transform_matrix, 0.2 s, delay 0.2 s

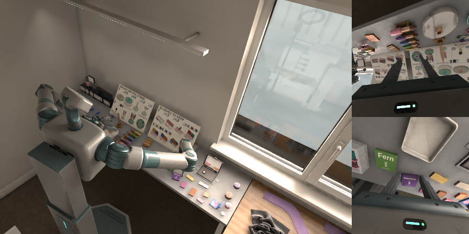R 529 -410 18, -37 -5 -93, 15 -99 0, 65. L 529 189 184, 68 -35 -64, 35 93 -14, 60. Base. Camera -531 -797 1560, 69 30 -65, 47 -88 9
right matrix: 0.917 0.147 -0.371 0.529 0.137 -0.989 -0.054 -0.410 -0.375 -0.001 -0.927 0.018; gripper: 0.065
left matrix: -0.644 0.354 0.678 0.529 0.136 0.925 -0.355 0.189 -0.753 -0.136 -0.644 0.184; gripper: 0.060
base: 0.000 0.000 0.000

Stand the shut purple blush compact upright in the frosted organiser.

right gripper: 0.017
left matrix: -0.644 0.354 0.678 0.529 0.136 0.925 -0.355 0.189 -0.753 -0.137 -0.644 0.184
